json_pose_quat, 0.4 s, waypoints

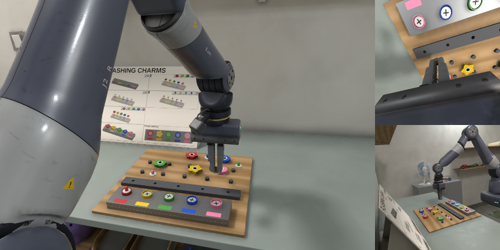R 525 -117 80, 1 0 -100, 0 100 0, 7. Base. Camera -50 -216 417, 90 26 -36, 26 -96 -5
{"arm": {"position": [0.525, -0.117, 0.080], "rotation": [0.003, 0.001, 1.000, 0.000], "gripper": 0.007}, "base": [0.000, 0.000, 0.000]}

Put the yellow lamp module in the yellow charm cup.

{"arm": {"position": [0.466, -0.010, 0.079], "rotation": [0.001, 0.002, 1.000, 0.001]}}
